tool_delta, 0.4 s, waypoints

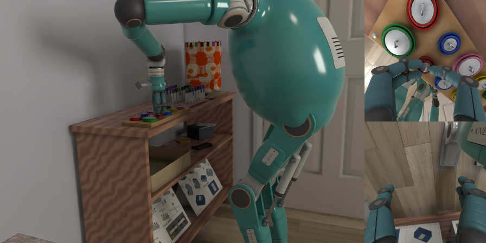R 376 730 1609, 0 100 -1, -51 -1 -86, 126, tips 0 -75 146, 12 74 147, -12 74 147. L -100 247 1334, 0 100 0, -29 0 96, 12, tips 0 16 129, 12 -13 131, -12 -13 131. Base. Camera 995, -1 20 98, 100 3 0

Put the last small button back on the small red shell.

R500500500i500500500m500500500 L500494489500500500508t500505500i500495500m500495500 B500500500
